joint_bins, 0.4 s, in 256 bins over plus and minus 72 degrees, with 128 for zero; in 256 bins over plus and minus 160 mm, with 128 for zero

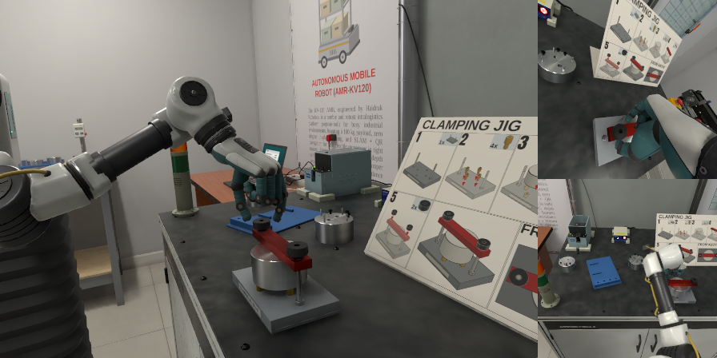R joints 19 52 101 27 -89 46, 479 -540 105, 1 0 -100, 74 -68 0, 24, tips 16 20 124, 15 73 126, 6 44 74, -10 40 66, -21 39 59. Torso joints 362. Base. Camera 221 -1089 282, 44 88 -19, 89 -46 -6

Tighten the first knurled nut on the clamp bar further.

138 130 109 122 128 131 62 128 128 128 128 128 128 128 128 128 128 128 128 128 128 128 128 128 128 128
